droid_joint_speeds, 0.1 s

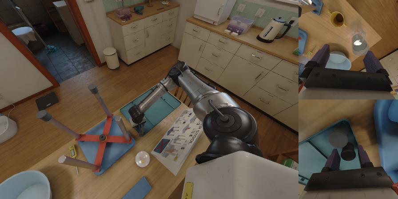R joints 54 61 -98 106 58 -59 97, 380 -336 43, 0 0 -100, 65 76 0, 50. L joints 66 75 -72 133 82 -90 58, 360 330 310, 0 0 -100, 0 100 0, 94. Torso joints 549. Base. Camera 188 -67 808, 22 -54 -81, -92 -38 0

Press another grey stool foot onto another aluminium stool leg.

[-0.06, -0.06, 0.00, -0.10, -0.03, 0.06, -0.01, 0.47, 0.00, 0.00, 0.00, 0.00, 0.00, 0.00, 0.00, 0.00, 0.000, 0.000, 0.000, 0.00]
